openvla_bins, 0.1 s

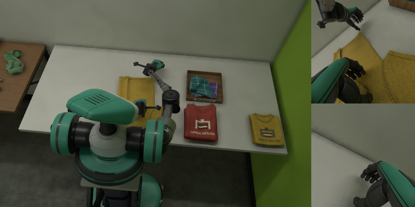R 1 -236 1900, 8 36 93, 42 -86 29, 50, tips 15 14 124, 21 79 125, 4 80 125, -13 80 122, -28 82 109. L -77 49 1697, -2 56 82, 2 83 -56, 50, tips 15 -14 124, 21 -79 125, 4 -79 125, -13 -80 121, -27 -82 109. Base. Camera 2262, 2 -57 -82

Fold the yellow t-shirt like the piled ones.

128 126 125 126 126 127 134 128 128 128 128 128 128 128 128 128 128 128 128 128 128 128 135 126 126 128 125 125 133 128 128 128 128 128 128 128 128 128 128 128 128 128 128 128 128 128 128
